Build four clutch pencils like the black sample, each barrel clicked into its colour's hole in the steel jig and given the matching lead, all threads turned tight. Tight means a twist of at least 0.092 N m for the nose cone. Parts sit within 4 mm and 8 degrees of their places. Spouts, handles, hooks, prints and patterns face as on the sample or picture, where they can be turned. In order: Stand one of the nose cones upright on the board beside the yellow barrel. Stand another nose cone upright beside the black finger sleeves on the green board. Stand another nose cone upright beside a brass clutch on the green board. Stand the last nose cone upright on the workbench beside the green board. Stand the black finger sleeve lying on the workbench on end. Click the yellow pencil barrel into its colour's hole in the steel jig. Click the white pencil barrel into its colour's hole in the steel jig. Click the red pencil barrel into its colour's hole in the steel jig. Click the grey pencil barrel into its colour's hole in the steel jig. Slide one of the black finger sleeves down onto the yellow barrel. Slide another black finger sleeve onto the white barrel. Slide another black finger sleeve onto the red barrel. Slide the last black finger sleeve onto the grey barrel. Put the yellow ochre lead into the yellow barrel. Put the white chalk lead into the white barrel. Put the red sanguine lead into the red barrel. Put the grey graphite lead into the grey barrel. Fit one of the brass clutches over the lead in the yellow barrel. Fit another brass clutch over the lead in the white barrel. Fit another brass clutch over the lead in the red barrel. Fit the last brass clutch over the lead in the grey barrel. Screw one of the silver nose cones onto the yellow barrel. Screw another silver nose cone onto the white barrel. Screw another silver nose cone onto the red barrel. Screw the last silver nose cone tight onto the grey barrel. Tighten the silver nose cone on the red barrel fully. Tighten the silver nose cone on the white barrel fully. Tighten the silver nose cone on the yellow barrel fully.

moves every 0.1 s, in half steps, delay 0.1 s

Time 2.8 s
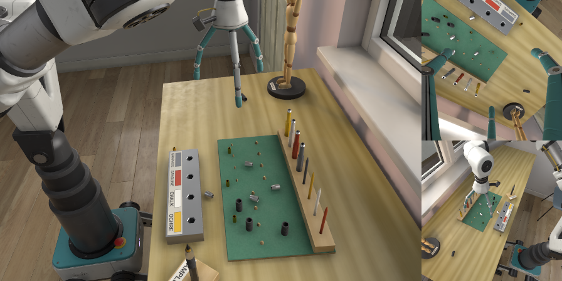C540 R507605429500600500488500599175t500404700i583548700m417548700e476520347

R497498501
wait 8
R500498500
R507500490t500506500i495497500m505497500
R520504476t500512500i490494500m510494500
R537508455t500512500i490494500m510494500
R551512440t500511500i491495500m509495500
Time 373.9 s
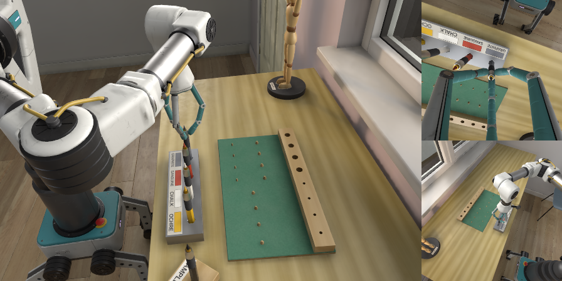C540 R475636419500600500507500600015t500485698i511508698m488507698e446571336

R498498504500362500500t500498500i502501500m498501500
R498498504500348500500e497496496
R497498501500344500500m499501500
R497498501500344500500t500498501i503501501m498502501
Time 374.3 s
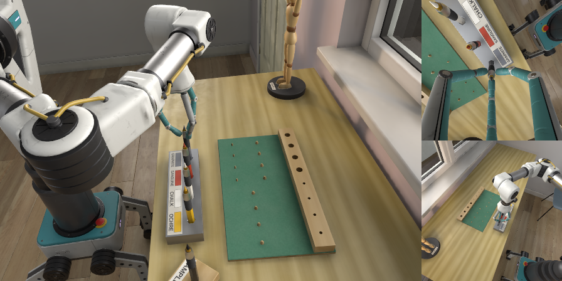C540 R475636420500600500432500574019t500484698i513509698m486508698e447571336

R497498501500344500500t500497501i503501501m497502501
R497498501500344500500i503501501
R499498502500342500500i502501501e497496496
R497498501498342499500m499501500
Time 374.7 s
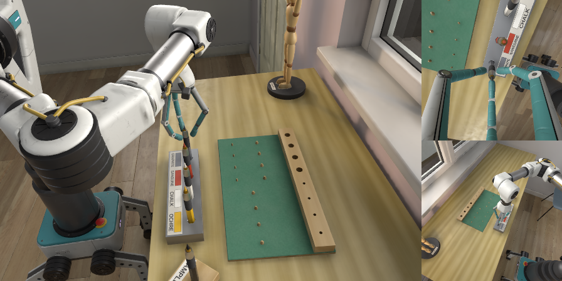C540 R475636419500600500400500494025t500481699i516510699m484510699e446571336

R497498501498342499500i501500500
R496498503500342500500i501500500
R498498504500344500500
R499498502500344500500e497496496
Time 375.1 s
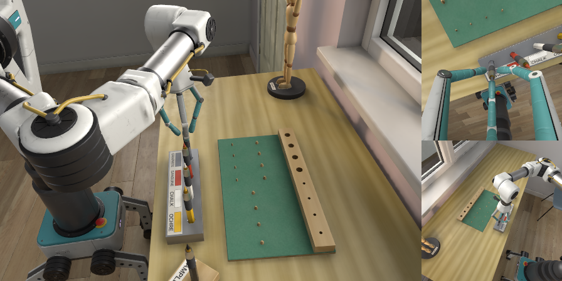C540 R475636419500600500442500419026t500481699i517510700m483510699e447570336

R497498501500344500500t500499500
R497496501500342500500
R497496501500342500500
R499496502500342500500
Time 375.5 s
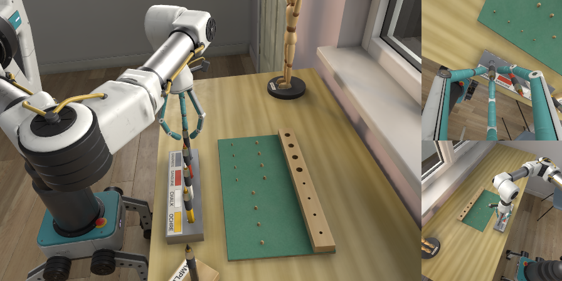C540 R475636419500600500527500404027t500480699i517510700m483510699e447570336

R499498502500342500500e495496496
R499498502500344500500
R496498503500344500500
R496498503500344500500t500502500i498499500m501499500
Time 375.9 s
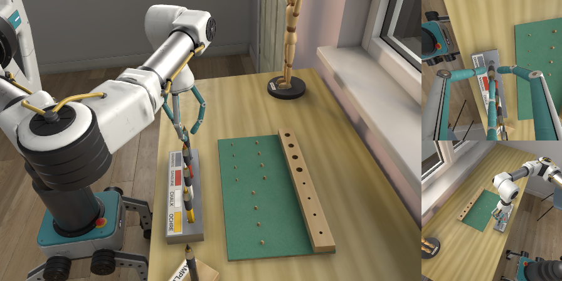C540 R475636419500600500592500460027t500480699i517510700m483510699e446569336

R497498501500342500500i496497498m503497499
R499498502500342500500t500507498i490494497m509494497e497496496
R497498501498342499500t500501500i499499500m500499500
R499498502498352499500t500504499i495498499m504498499
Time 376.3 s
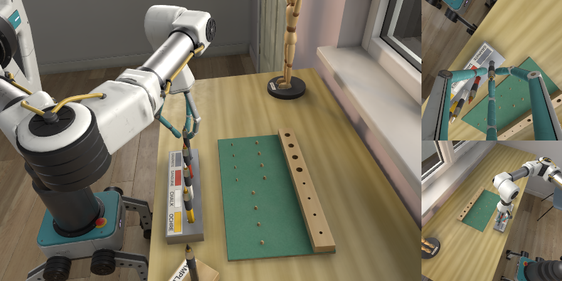C540 R475636419500600500589500546015t500485698i511506698m488506698e446569336

R496498503500392500500t500506498i491495497m508496497
R496498503499440502500t500511497i486492495m514493496
Rm512494496
Rt500505499i494494498m506497499
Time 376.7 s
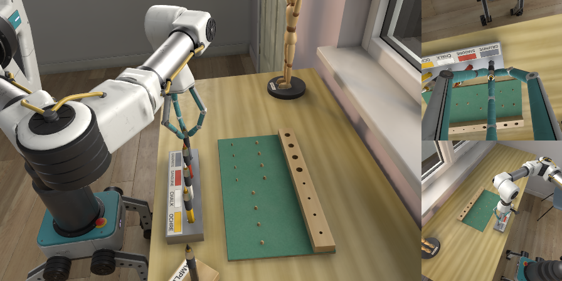C540 R475636420500600500558500582011t500486698i509507698m490505698e447569336

Rm506497498
hold
hold
R499498502501546498500
R499498502501592498500
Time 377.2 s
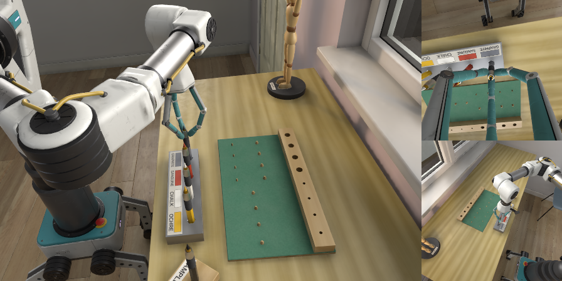C540 R475636420500600500558500581012t500486698i510507698m489506698e447569336

R497498501500630500500e494500493
R497498501500642500500
R497498501500646500500t500507498i491495497m507494497
R497498501500646500500t500508497i490494495m508493496
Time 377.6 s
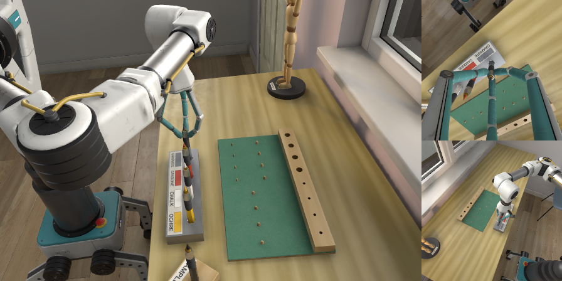C540 R475636419500600500597500525012t500486698i510505698m490507698e447569336

R499498502500648500500t500509497i488493495m510492496
R499498502500648500500e497500496
R498498504498648499500i489493496m510491496
R496498503498648499500
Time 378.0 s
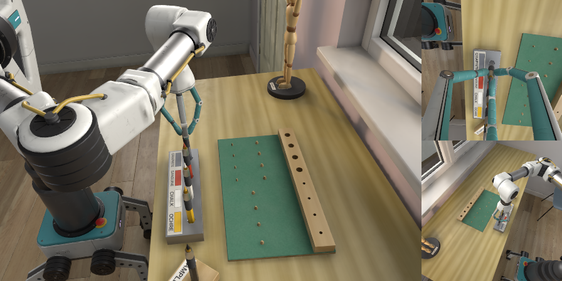C540 R475636419500600500584500445011t500486698i509505698m490507698e447569336

R496498503500648500500
R497498501501646498500
R497498501501646498500e495500496
R499498502498648499500
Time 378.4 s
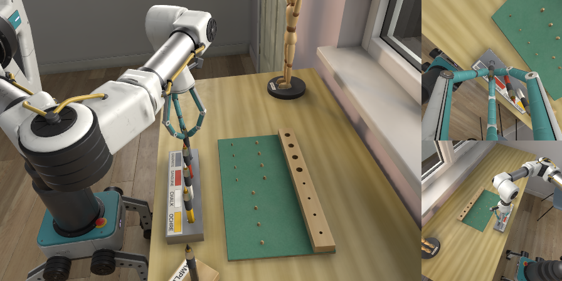C540 R475636419500600500516500401011t500486698i509505698m490506698e446570336

R499498502500648500500
R499498502500648500500
R497498501500648500500i489494495m509490495
R496498503498648499500e497500496
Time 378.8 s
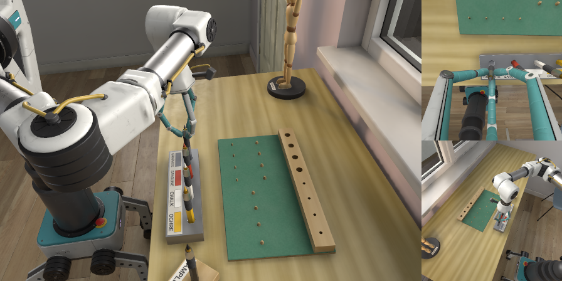C540 R475636419500600500437500422011t500486698i509505698m490506698e447570336

R496498503498648499500
R498498504498646499500
R499498502500646500500
R499498502501648498500i491493496
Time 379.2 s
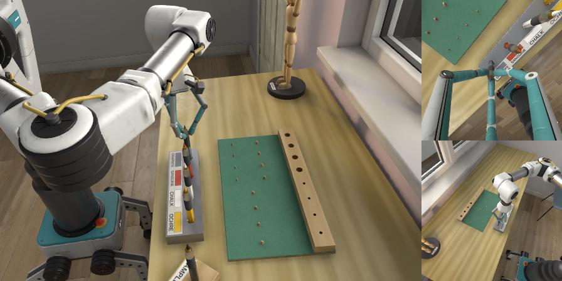C540 R474636419500600500400500494011t500486698i508506698m489505698e447571336

R499498502501648498500e494502493
R497498501500648500500
R499498502500648500500
R497498501500648500500
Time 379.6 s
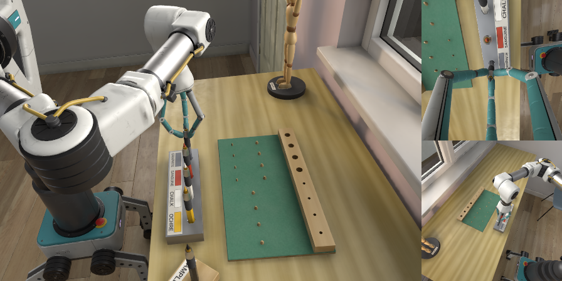C540 R475636420500600500429500570011t500486698i509506698m489505698e446571336

R499498502500648500500
R497498501500640500500e497500496
R497498501500600500500
Rt500507498i493495497m508493497
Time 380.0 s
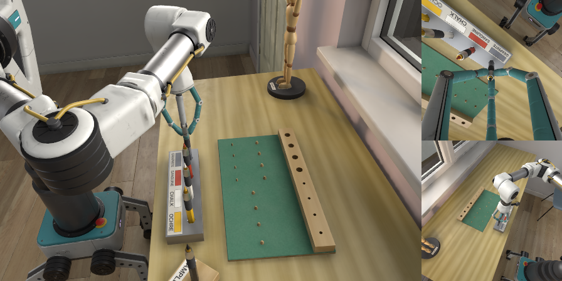C540 R475636419500600500502500600011t500486698i509506698m489505698e446571336

R497496501500514500500t500502499i498498499m503498499
R497496501500486500500t500499500i501500500m499500500
R499496502500440500500t500499500i501501500m499501500
R499498502500396500500t500498500i501501500m498501500
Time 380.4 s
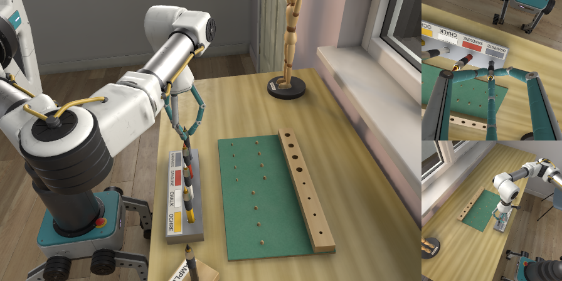C540 R475636419500600500511500599014t500485698i510506698m488506698e446571336

R499498502500364500500t500498500i501501500
R496498503498350499500i501500500
R496498503498346499500t500501500e497494496
R496498503500344500500t500501500
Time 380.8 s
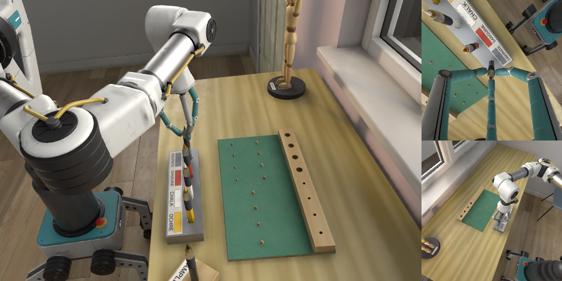C540 R475636419500600500441500581018t500483698i511508698m487507698e447571336

R499498502500342500500i501500500m499500500
R499498502500342500500
R499498502500342500500
R497498501500344500500e497494496
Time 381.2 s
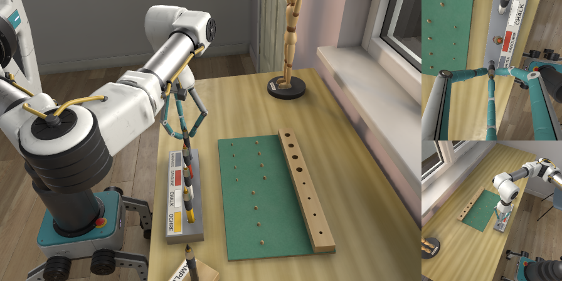C540 R475636419500600500400500505018t500484698i512508698m486507698e446571336

R497498501500344500500
R497498501500344500500i500499499
R497498501500342500500
R499496502500342500500
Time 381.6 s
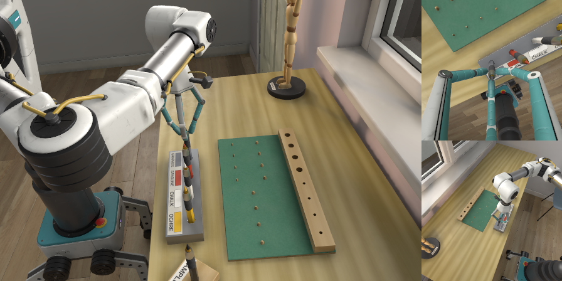C540 R475636419500600500433500426019t500484698i513508698m486507698e447570336

R499496502500342500500i500499500e497496496
R498498504500344500500
R496498503500344500500
R496498503500344500500
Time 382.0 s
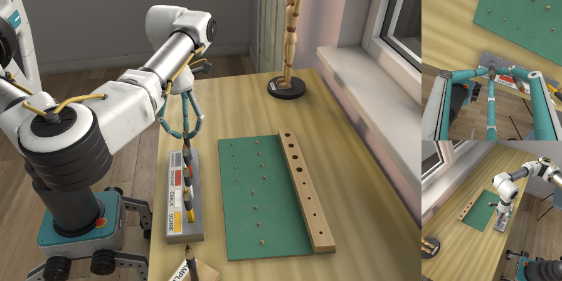C540 R475636419500600500516500401019t500484698i513508698m486507698e447570336

R497498501500342500500
R497498501500342500500e496496494
R497498501500342500500
R499496502500344500500t500497501i503502501m498502501
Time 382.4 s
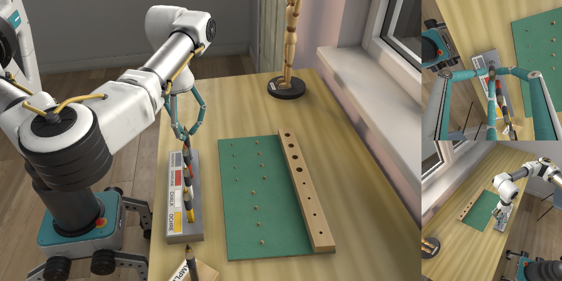C540 R475636419500600500587500450019t500484698i513508698m486507698e447569336

R499498502500344500500t500501500i498499500m504499500
R497498501500344500500t500499501i502501502m499502501
R497498501500342500500t500503499i496498499m504498499e495496496
R496498503500350500500t500507498i491495497m509495497
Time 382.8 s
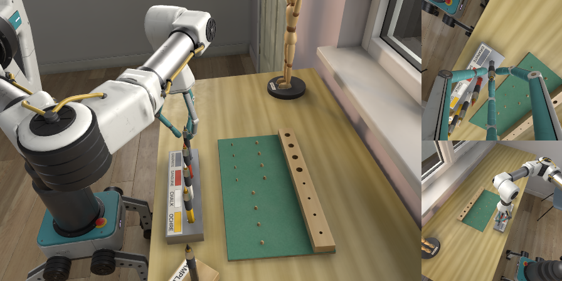C540 R475636419500600500593500536019t500483699i514508699m486508699e446569336

R498496504500392500500t500511497i486492495m513492495
R496498503500440500500t500509497m513493495
Ri489493496
hold
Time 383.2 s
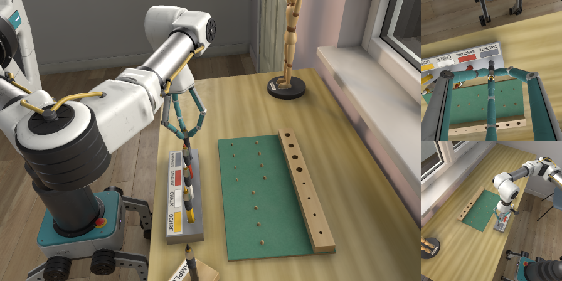C540 R475636419500600500559500581011t500487698i510506698m489505698e446569335

hold
hold
R499498502498546499500t500509498i488492495m514494495
R499498502498594499500t500510497i486492494m516493494
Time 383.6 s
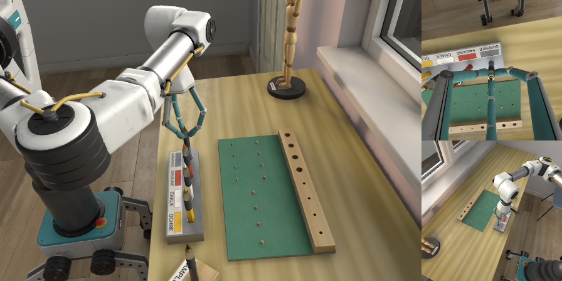C540 R475636419500600500558500581011t500487697i510506698m489505698e446569336

R499498502500630500500
R497498501500642500500e494500493
R497498501500646500500
R497498501500646500500
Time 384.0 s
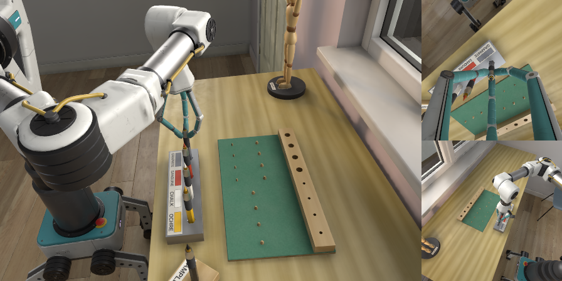C540 R475636419500600500597500525011t500488698i510505698m490506698e447569336

R496498503500648500500i484493494m514491494
R499498502501648498500
R499498502501648498500e497500496
R499498502500646500500
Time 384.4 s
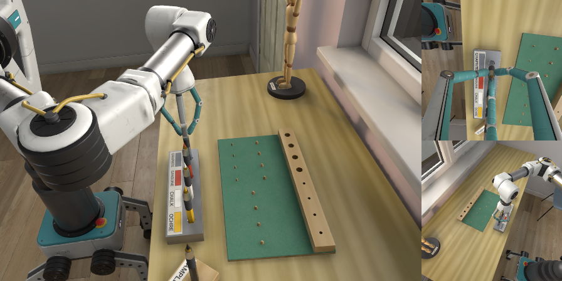C540 R475637419500600500583500445011t500487698i510506698m490506698e446570336

R497498501500646500500
R496498503500648500500
R496498503500648500500
R496498503500648500500e495500496
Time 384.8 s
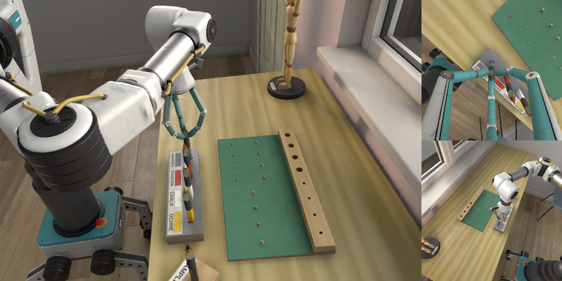C540 R475637419500600500515500401011t500487698i510506698m490505698e447570336

R499498502500648500500
R499498502498648499500
R499498502498648499500
R499498502500646500500
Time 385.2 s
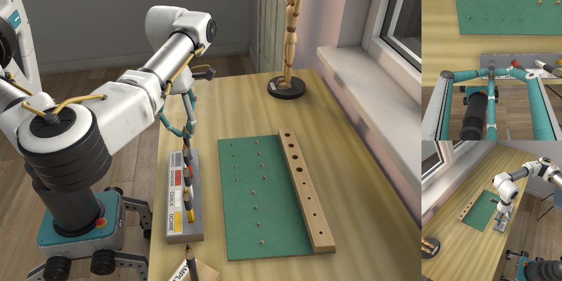C540 R475637419500600500437500423011t500487698i510506698m489505698e447570336

R497498501501646498500
R497498501500648500500e497500496
R497498501500648500500
R499498502500648500500
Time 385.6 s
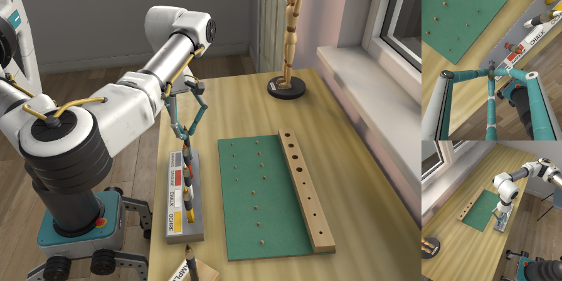C540 R475637419500600500400500495011t500487698i510506698m489505698e446571336

R497498501500648500500
R497498501500648500500
R496498503500648500500e498502499
R498498504500646500500i485492494m515493494
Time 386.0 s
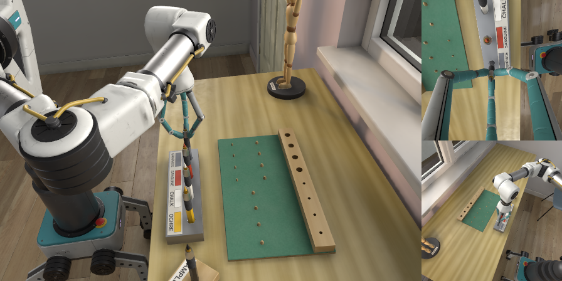C540 R475637419500600500429500571011t500487698i510506698m489505698e446572336

R498498504500646500500
R499498502500640500500
R497498501500602500500
Rt500508498i489494496m511494496
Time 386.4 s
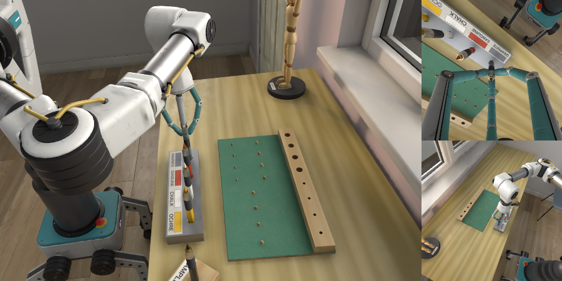C540 R475637419500600500502500600011t500488698i510506698m490506698e447572336

R497498501500514500500t500502499i496498499m504498499
R497496501500486500500t500499500i501500500m499500500
R497496501500440500500t500498500i501501500m499500500e495494496
R497498501498396499500t500498500i501501500m499501500
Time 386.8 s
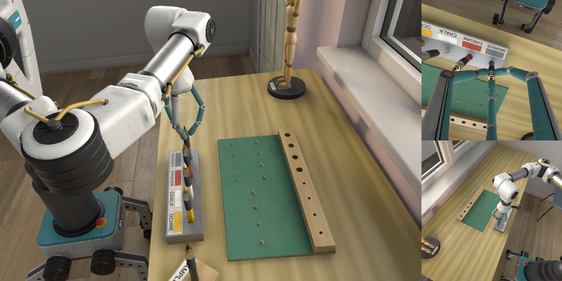C540 R475637419500600500512500599014t500486698i511507698m488507698e446572336

R499498502498364499500t500498500i502501500m499501500
R498498504498350499500
R498498504499344502500
R496498503499342502500t500498500i503501500m497502500e499494497
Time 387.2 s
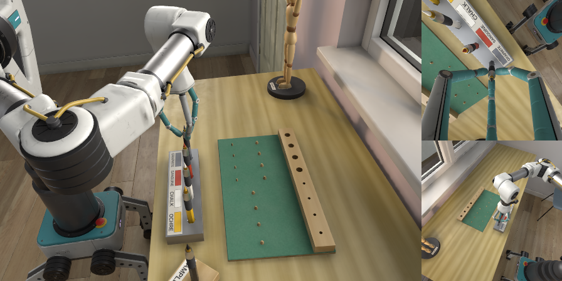C540 R475637419500600500442500581018t500484698i513508698m487507699e447572336

R497498501500342500500t500497501i503502501m497502501
R499496502500344500500i503502501m497502501
R497498501500344500500t500498501i502501501m498501501
R497498501500344500500
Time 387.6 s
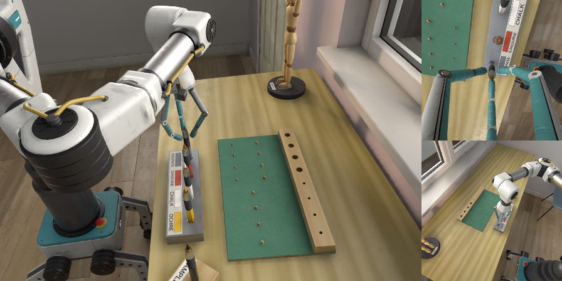C540 R475637419500600500400500506024t500481699i516510699m484509699e447571336

R497498501500342500500e495496496
R497498501500342500500
R497498501500342500500
R499498502500344500500
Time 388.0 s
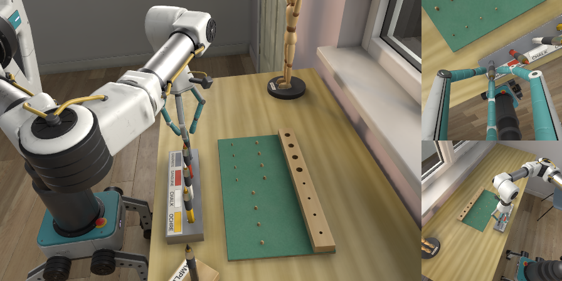C540 R475637419500600500433500426026t500481699i517510699m483510700e447570336

R499498502500344500500
R499498502500344500500e497496496
R496498503500342500500
R496496503500342500500
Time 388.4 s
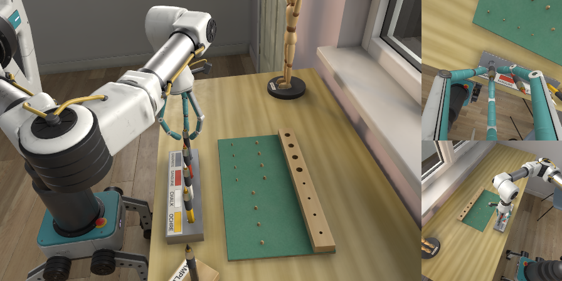C540 R475637419500600500515500401026t500481699i517510699m483510700e447570336

R497496501500342500500
R499496502500342500500
R499498502500344500500e497496496
R499498502500344500500t500501500i499499500m501499500
